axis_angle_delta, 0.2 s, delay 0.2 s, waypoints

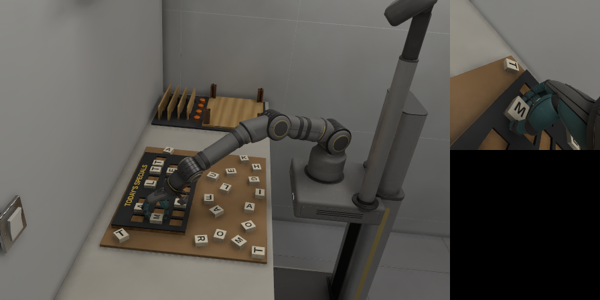R 639 288 42, 0 0 -100, 100 2 0, 37, tips 13 12 104, 18 62 105, 3 62 105. Base. Camera 394 1312 939, 3 -86 -52, -100 -7 6

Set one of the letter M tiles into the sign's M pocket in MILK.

position: 0.0 0.0 1.8; rotation: -0.53 0.85 0.00 0.2; gripper: 5.5; thumb: 0.0 -1.0 0.0; index: 0.0 1.3 0.0; middle: 0.0 1.2 0.0
base: 0.0 -0.1 0.0
